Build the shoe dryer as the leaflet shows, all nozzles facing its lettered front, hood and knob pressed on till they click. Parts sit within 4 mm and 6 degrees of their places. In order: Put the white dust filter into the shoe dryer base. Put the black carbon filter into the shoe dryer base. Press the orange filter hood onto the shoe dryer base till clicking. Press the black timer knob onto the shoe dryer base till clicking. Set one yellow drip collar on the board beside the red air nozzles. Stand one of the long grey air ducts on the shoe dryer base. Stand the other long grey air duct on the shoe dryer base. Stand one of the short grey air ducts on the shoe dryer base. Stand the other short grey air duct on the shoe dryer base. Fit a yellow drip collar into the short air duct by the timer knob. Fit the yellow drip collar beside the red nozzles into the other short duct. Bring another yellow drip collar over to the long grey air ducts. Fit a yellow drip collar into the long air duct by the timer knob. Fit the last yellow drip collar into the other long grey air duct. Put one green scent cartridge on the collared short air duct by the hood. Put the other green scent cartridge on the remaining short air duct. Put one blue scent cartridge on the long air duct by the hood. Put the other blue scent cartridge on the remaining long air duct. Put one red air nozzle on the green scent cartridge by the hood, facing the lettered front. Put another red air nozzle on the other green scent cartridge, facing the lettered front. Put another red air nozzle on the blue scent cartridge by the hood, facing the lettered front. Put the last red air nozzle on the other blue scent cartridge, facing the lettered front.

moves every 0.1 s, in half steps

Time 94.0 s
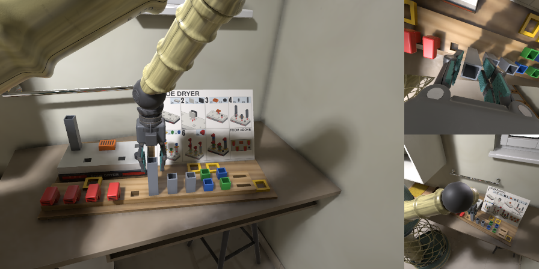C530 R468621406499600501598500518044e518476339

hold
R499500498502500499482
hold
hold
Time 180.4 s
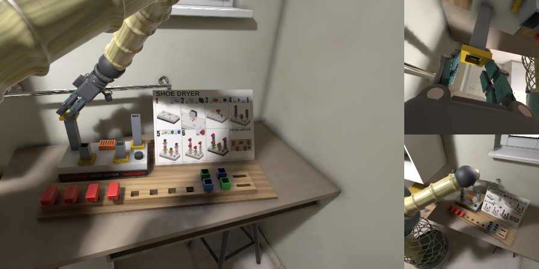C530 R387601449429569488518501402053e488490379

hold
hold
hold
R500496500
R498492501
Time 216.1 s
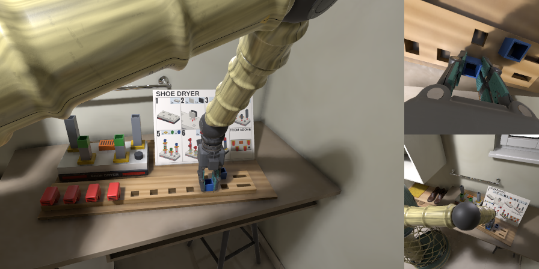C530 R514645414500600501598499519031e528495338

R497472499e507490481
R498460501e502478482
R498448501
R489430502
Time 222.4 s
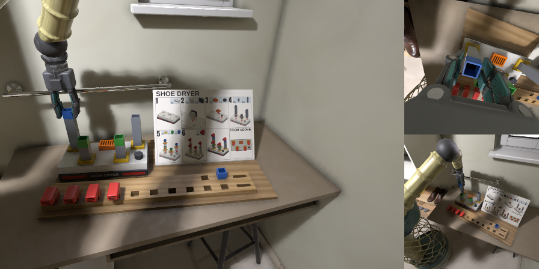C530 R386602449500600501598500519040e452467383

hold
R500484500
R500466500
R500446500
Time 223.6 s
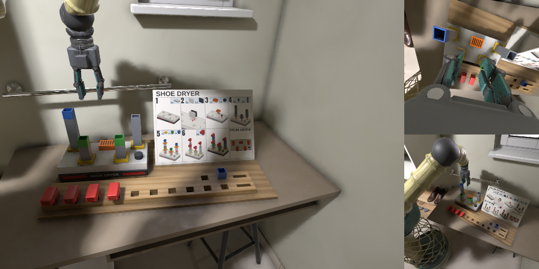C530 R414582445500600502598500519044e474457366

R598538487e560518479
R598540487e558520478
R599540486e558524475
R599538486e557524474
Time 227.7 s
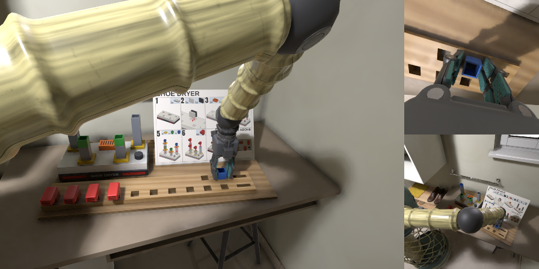C530 R527646431500600501598500519044e530506342

hold
R498498501500500500482
hold
hold
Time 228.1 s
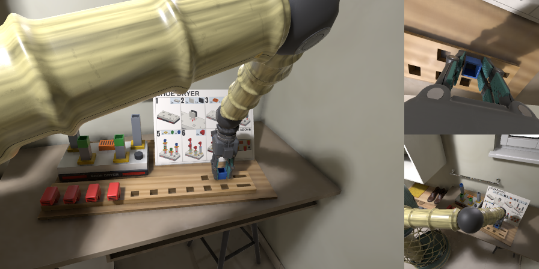C530 R527645431500600501598500519031e530506342

hold
hold
R499500498500500500493
hold
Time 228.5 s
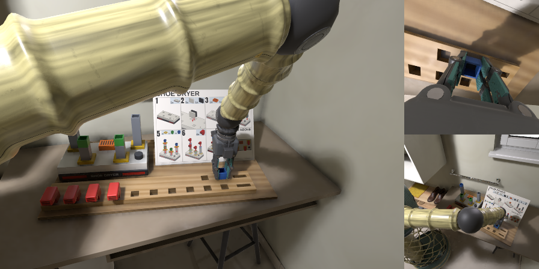C530 R527645431500600501598500519031e530506342

R499500498500500500504
hold
hold
hold
R498486501
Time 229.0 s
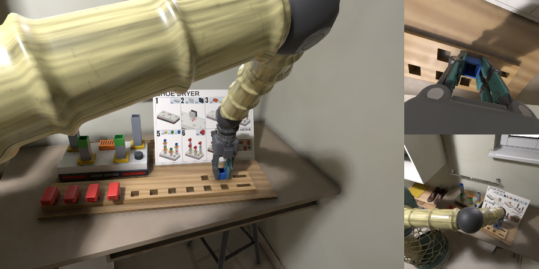C530 R527645431500600501598500519031e530506342

R498470501
R498454501
R496444501
R488428503e500462478
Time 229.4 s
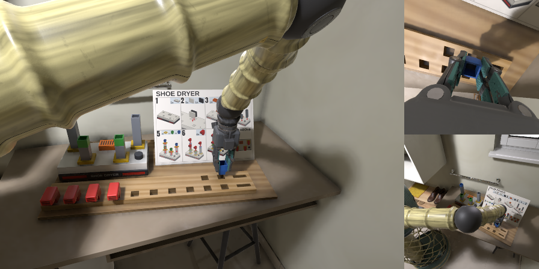C530 R526635431500600502598500519031e530500339

R478412507e497454478
R458408514e487446487
R439414520e478448503
R421428526e470452516
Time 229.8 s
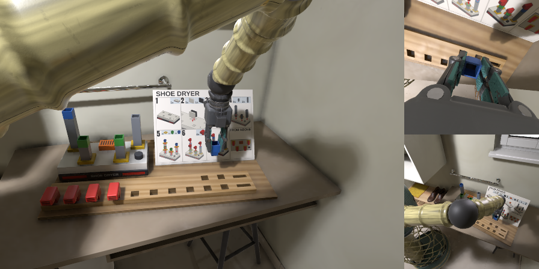C530 R516616434500600502598500519031e527489336

R411440533e465460526
R407454534e461466536
R403460534e457470541
R400466534e456472542
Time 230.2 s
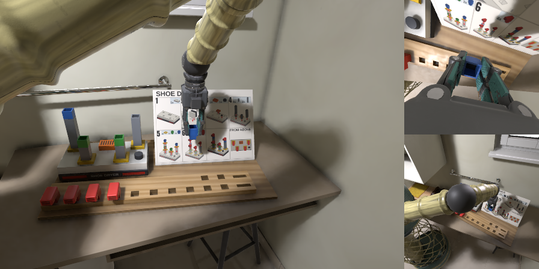C530 R495606442500600501598500519031e518480343

R401468535e454474543
R399466537e451474542
R400466534e450478541
R401466535e449478539
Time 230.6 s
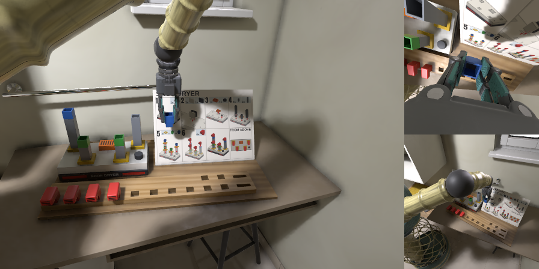C530 R473599449500600501598500519031e507475353

R401466535e448480540
R400466534e444482542
R404470533e446484539
R415478531e451490535
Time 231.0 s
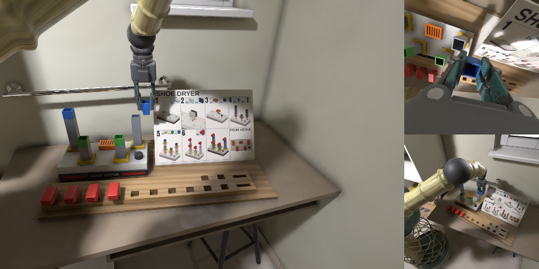C530 R452592457500600501598500519031e495470362

R427492525501502502500e459498532
R452510515
R477522508
R492518503
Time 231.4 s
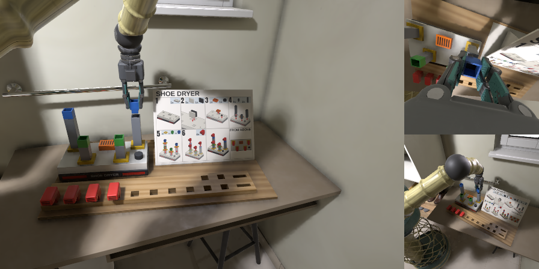C530 R443594460499600501598500518031e488471368

R498510501
hold
hold
hold
R502502499
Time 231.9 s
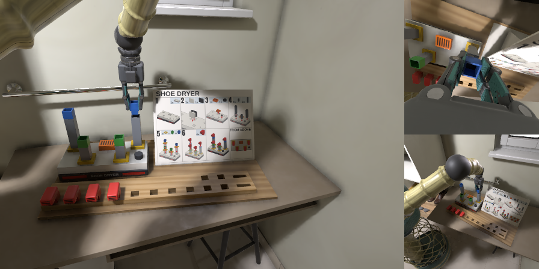C530 R443595460499600502598500518031e488472369

R502504499
R499506498499498498500
R499508498
R500508500
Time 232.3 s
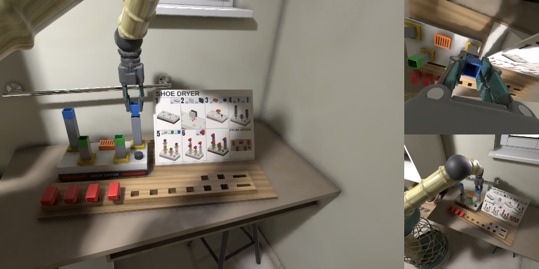C530 R443597460500600501598500519031e488472369

R500508500
R500510500
R498510501
R498512501
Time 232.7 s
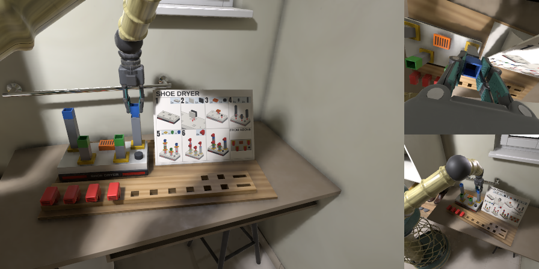C530 R443598460500600501598500519031e487473370

R500516500
R500516500
R499518498
R499520498
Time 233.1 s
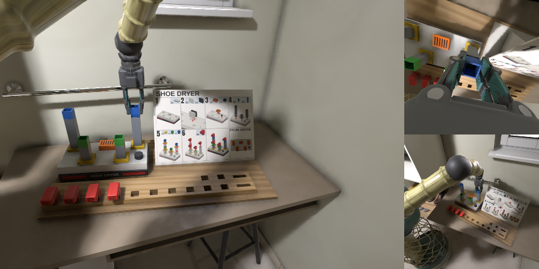C530 R443599460500600501598500519031e487473371

R500522500
R500522500
R499524498
R499522498
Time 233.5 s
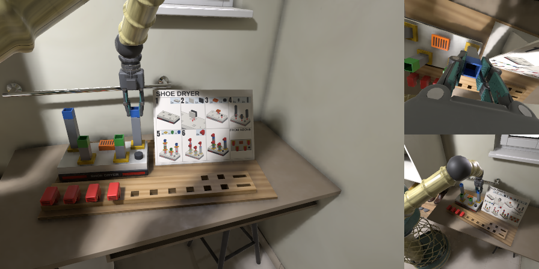C530 R443602460500600501598500519031e487474371

hold
hold
R500508500
R500502500498500501510e508506497
R499500498498500501509e508506497
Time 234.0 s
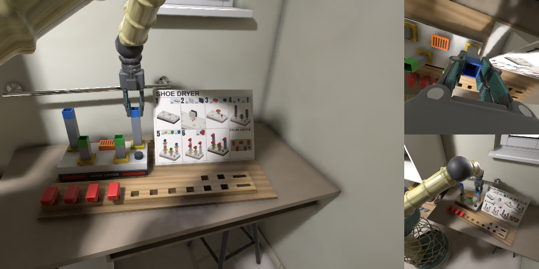C530 R443602460500600501598500519036e487475371

hold
hold
hold
R500500500
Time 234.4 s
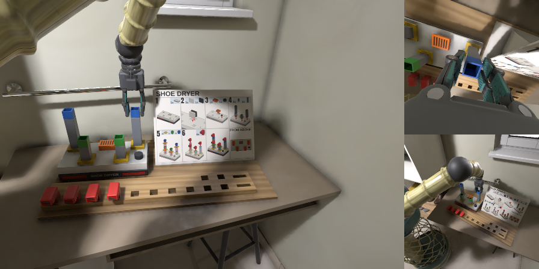C530 R443602460500600501598500519040e487475371

hold
hold
hold
R498484501
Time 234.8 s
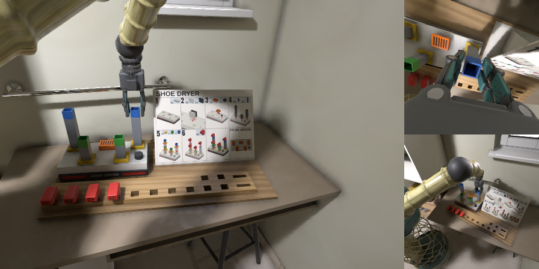C530 R443602460500600500598500519040e488475371

R500466500
R499448498
R497436495500500500504e505470475
R492426488e506462469
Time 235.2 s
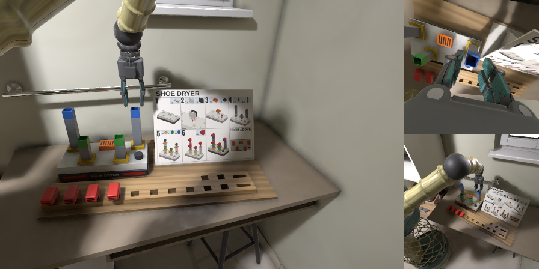C530 R443589459500600501598500519045e488470367

R485428474e504456463
R474454450e500458464
R463490431e499466469
R459526424e495476482
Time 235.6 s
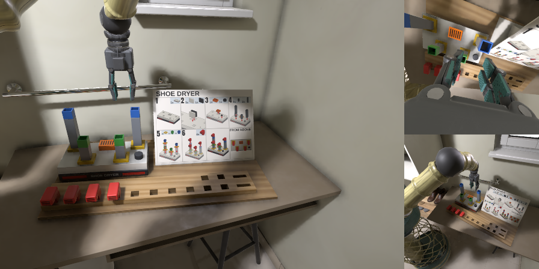C530 R436582447500600501598500519044e488461360

R457550423e489484495
R457560423e483488504
R459562424e480492509
R459562424500500500500e476494514
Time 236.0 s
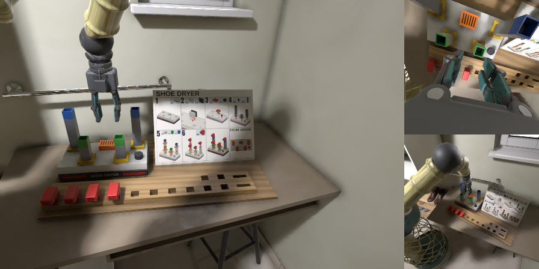C530 R427596430500600501598500519044e484458360

R460562423e466494518
R460564423e458494524
R460564426e450494529
R460562426e437494532
